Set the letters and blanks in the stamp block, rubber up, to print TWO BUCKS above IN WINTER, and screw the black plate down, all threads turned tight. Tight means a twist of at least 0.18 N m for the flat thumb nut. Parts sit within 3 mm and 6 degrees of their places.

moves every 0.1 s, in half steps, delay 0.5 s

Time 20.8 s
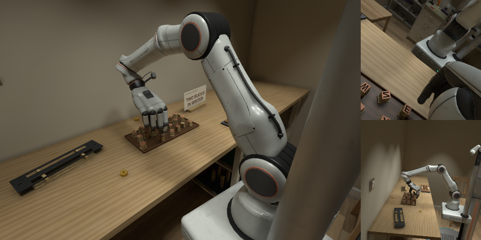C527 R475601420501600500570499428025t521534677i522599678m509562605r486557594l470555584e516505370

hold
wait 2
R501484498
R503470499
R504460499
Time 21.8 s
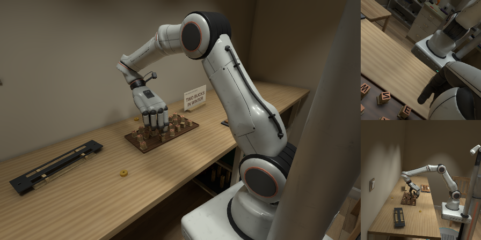C527 R475599420500600499569499428025t521534677i522599678m509562605r486557594l470555584e517504369

R508520500500502500500
R504506499
hold
hold
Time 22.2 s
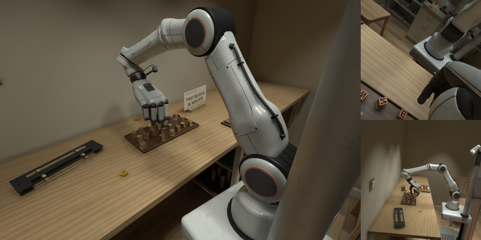C527 R477594421500600500568500426025t521534677i522599678m509562605r486557594l470555584e519503369

hold
R506506502t500506500i499494500
R509514505t500511500i500488500
R507518504t500512500i500487500
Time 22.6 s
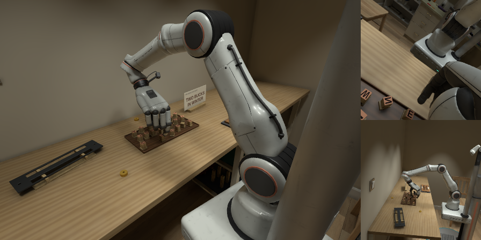C527 R478601421500600500566500425025t521534677i522599678m509562605r486557594l470555584e518504370

R506518502t500509500i500493500
R504520499t500503500i500496500
R503518499t500499500i500497500
R502512501t500504499i501492498m500500499r500500498l500500499
R503506499t501510497i502488496m500500495r500500496l500500496
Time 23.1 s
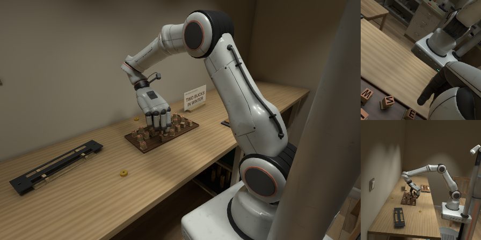C527 R479603422500600500566500425017t521540677i521593679m509562605r486557594l470555584e518505371

R503502499t502511497r500500496l501501496
Rt501510498i501492498m500500495r500500496l501501496
Rm500500496r500500496l501501496
Rm500500496r500500496
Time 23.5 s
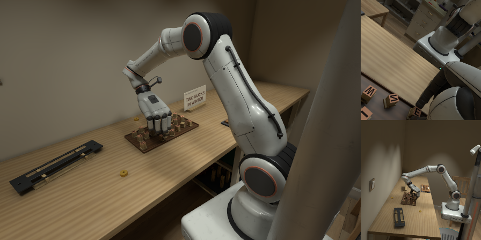C527 R479607422500600500566500425006t521546677i522585679m509562605r486557594l470555584e517506372

R503490499t501507498i501494498m500500496r500501496l500501497
R506476500t501505498i501496499m500500496r500501496l500501497
R523460507t501504499i501497499m500500496
R544448514t500503499i500498499m500500499r499502499l500501500
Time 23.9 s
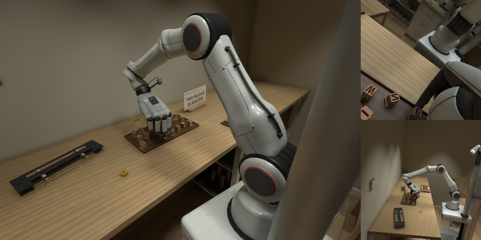C527 R479608422500600500566500425004t521547677i523582678m509562600r486557590l470556580e517506372

R571448522m500500502r499501502l500500502
R592458529499502497500m500500504r500501503l501499503
R599476533t501506499i501495499
R601492533t501509498i501492498m500500499r500501499l501500499
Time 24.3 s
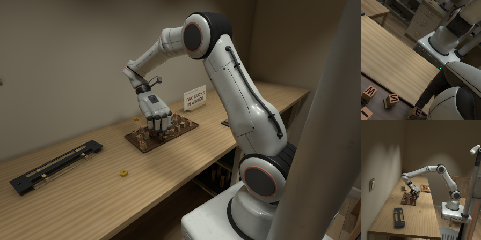C527 R480606422500600500566500425004t521547677i523583678m509562595r486557585l470557576e518505371

R603498534t501510498i501491498m500500496r500501496l500501497
R604500535t501507498i501492498
R604500535t501505498i501494498m500501496r499501497l500501498
R603500534t501503499i501496499m500501499
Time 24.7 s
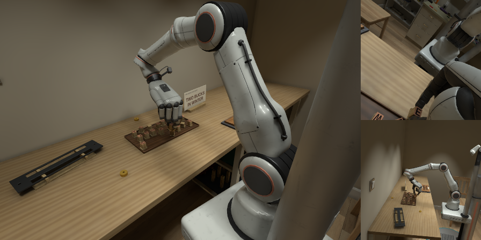C527 R496595428499600500566500425005t521547676i522584678m509562597r486559586l470557577e529499369

R604500535i500497499m500500501r500500501l501500501
R601500531499502497500m500499503r500499503l501499503
R604498535
R601498533501500496500t500504499
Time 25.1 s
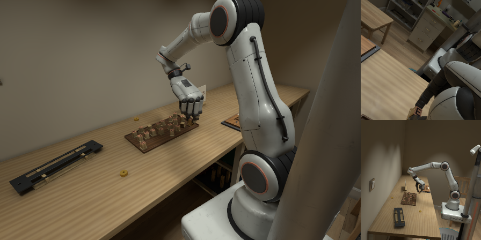C527 R516594435499600499566500425004t522548677i522583679m509562594r486559583l469558575e535498369

R601500533501500496500m499500501
R601500533
R601500533
R601498533
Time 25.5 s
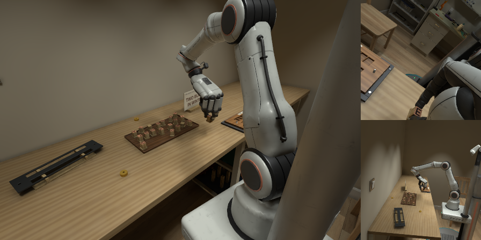C527 R541594443499600498565499424005t522547676i522584678m510562594r486559584l469558576e543498372

R595506532t501505499i501496499
R589510530501500496500
R569512521
R540508512t500504499
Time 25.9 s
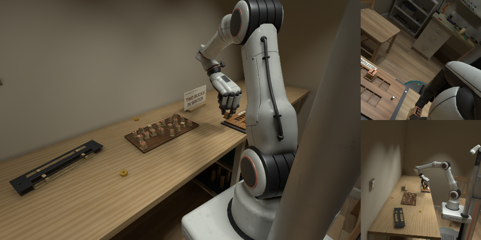C527 R563594451500600498565499424005t522547676i522584678m509562595r486559585l469557577e550500376

R519504506
Rt500503499i500496499
Rm500500501
Rr500500501
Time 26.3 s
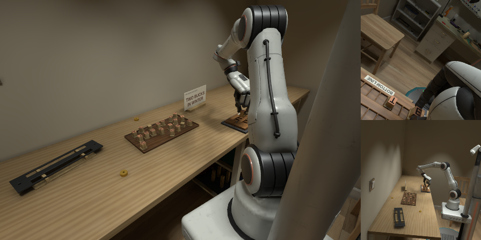C527 R582596457500600498565498424004t522547676i523584679m509562595r486559585l469557577e555502381

Rt500504499
Rt500505499
R499498497i501495499m500500499r500500499
R497496497
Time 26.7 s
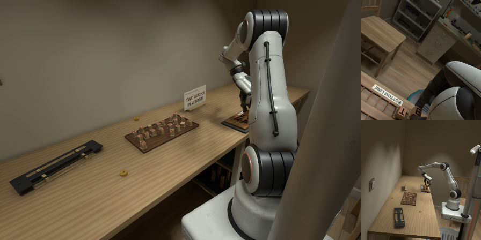C527 R588597459501600498565498424005t522547676i523584679m509562595r486559585l469557577e556504383

Rt501504499
Rt501503500i500496499
Rt501502500i500497499m500500502r500500501l501500501
Rm500500503r500499502l501499502
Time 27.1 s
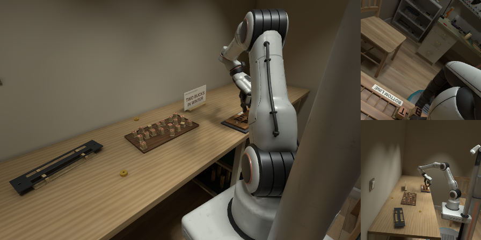C527 R587597459501600498565498424005t522547676i522584679m509562596r486559586l469557577e556504383

R501506498498500499500t500502499i500498499m500500504r500499503l501499503
R499520497496500499500m500500504r500499503
R499528497m500500503r500500503l500500502
R499528497499500497500t500503499m500500502r500500502l500500502
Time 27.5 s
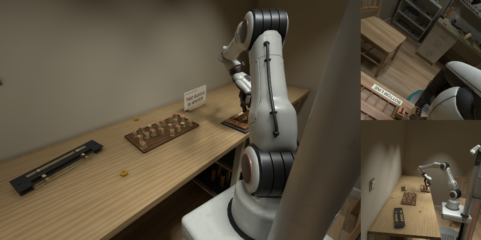C527 R587597459501600499565498424005t522547677i523583679m509562595r486559585l469557577e556503383

R501524498t500507499i501495499m500500499r500500499l501500500
R501518498t500508498i501493498m500500496r500500496l501501497
R501512496i501492498
R501508498t501505498i501494498m500500496r500501496l500501497
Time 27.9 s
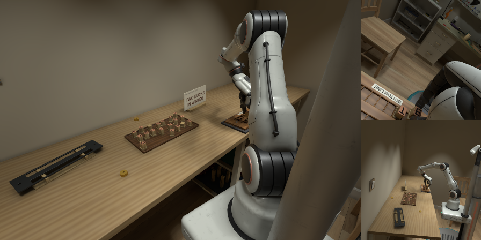C527 R587599459502600497565496424005t522546677i522584678m509562599r486558588l470556580e556505384

R499504497t500504499i500496499m500500496r500501497l500501497
Rt500503499i500497499m500500498l500500498
R499500497t501506499i501495499
Rm500500499r499501499
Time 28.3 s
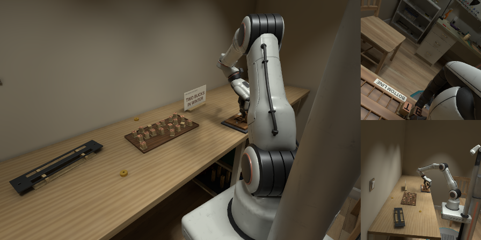C527 R587605459503600496565495424004t522548676i523583678m509562598r486558587l470557579e556506386

Rm500501498l500501499
Rt500503499i500497499m500500499
Rt499500500i499500500m500500501r501499500l500500501
R498498499t500499500i500501500l500499501
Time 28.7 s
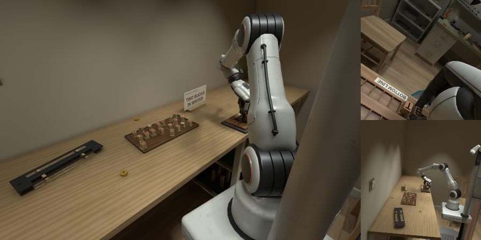C527 R587606459503600496565495424005t522547676i522583678m509562595r486559584l469558576e556506386

Rt500498500i500502500
Rt500497500i500502500
Rt500497500i499503500
R501498498i499504500m500499502r500500502l501500501
Rt500501500m500500503r499499503l501500502
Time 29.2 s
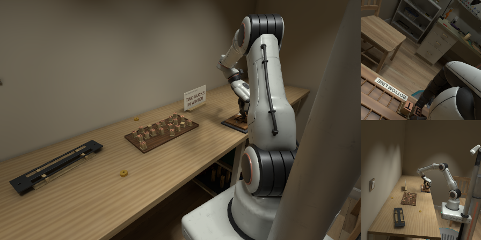C527 R587606458503600496565495424006t522546677i522584679m509563594r486559583l469558576e556506386

R501490498t500501500m500500503l500501504
R499478497m500500503r499499503l500500504
R487466494t500496500i500505499m499500503r500500503
R469460490t500490500i500510499m499500503r500500503l500500502
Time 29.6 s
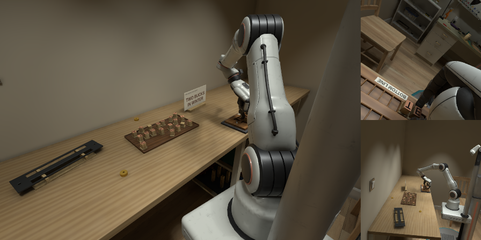C527 R587606459503600496565495424010t521543677i522586679m509563595r487558584l469557576e556506386

R443462487t500491500m500500503r500500503l500500502
R418468481500502500500i499505500m500500503r500500503
R403480476501504503500m500500503r500500503l501499501
R400492477r500500503l501499501
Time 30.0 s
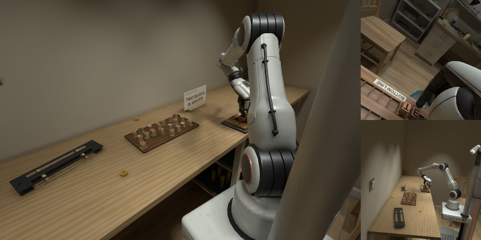C527 R587603459503600496565495424011t522544677i522589679m509562599r486557588l469557581e556506386

R398498477499502502500m500500502
R396500476499502502500l501499501
R398500477501504503500m500500501
R398500477
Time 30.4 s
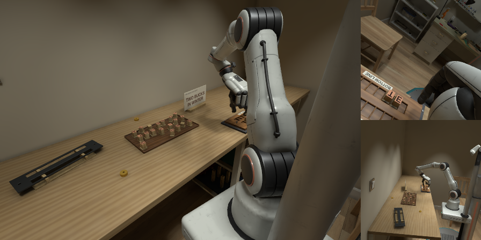C527 R570595455503600497564496423025t521534677i522599678m509562604r486557592l469557583e550502380

R401498475
R398498477499502502500
R398500477501504504500
R398500477501504504500
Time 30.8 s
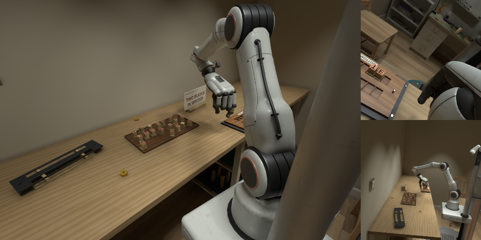C527 R550595451503600498563496422025t521534677i521599678m509562605r486557594l470556584e545501379

R398498477
R398500477501502503500
R398500477501504503500
R400498477
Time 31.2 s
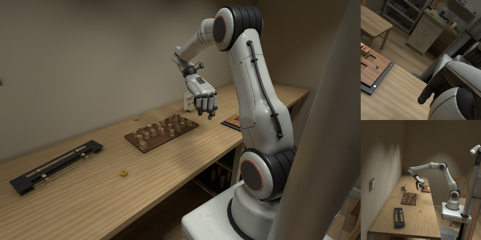C527 R525595445502600498561497421025t521534677i521599678m509562605r486557594l470556584e535502378

R400502477501502504500
R400510477501502504500
R404518479501502504500
R405520481501504504500
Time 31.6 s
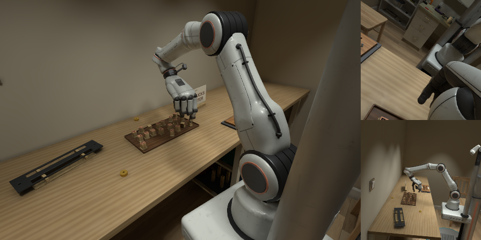C527 R502595441503600499559498419025t521534677i521599678m509562605r486557594l470556584e526506378

R421518484
R449514490
R471506493
R490500499
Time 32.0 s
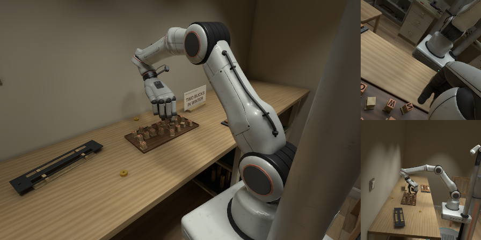C527 R480597436502600499558498418025t521534677i521599678m509562605r486557594l470556584e516512380

hold
hold
hold
hold
